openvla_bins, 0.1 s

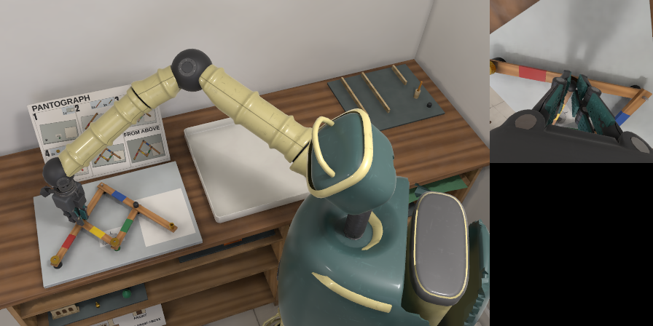R -533 171 1685, -1 63 78, 40 -71 58, 14. Base. Camera 1497, 1 -63 -78

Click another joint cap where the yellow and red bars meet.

128 130 130 128 128 128 19 128 128 128
